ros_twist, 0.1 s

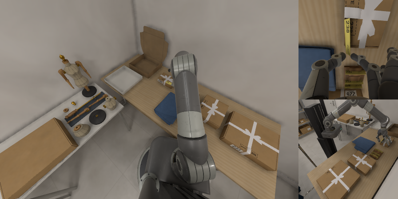R 737 69 81, 4 -2 -100, 89 -44 5, 14, tips 0 -20 176, 30 116 164, 0 17 178, -30 116 164. Base. Camera 9 172 837, 54 12 -83, 22 -97 0

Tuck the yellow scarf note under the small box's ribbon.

twist: {linear: {x: -0.021, y: -0.013, z: 0.010}, angular: {x: 0.05, y: 0.12, z: 0.00}}
gripper: {position: 0.014}
thumb: {thumb_x: 0.000, thumb_y: 0.000, thumb_z: 0.000}
index: {index_x: 0.000, index_y: 0.011, index_z: -0.009}
middle: {middle_x: 0.000, middle_y: 0.000, middle_z: 0.000}
ring: {ring_x: 0.000, ring_y: 0.010, ring_z: -0.009}
cmd_vel: {linear: {x: 0.000, y: 0.000}, angular: {z: 0.00}}
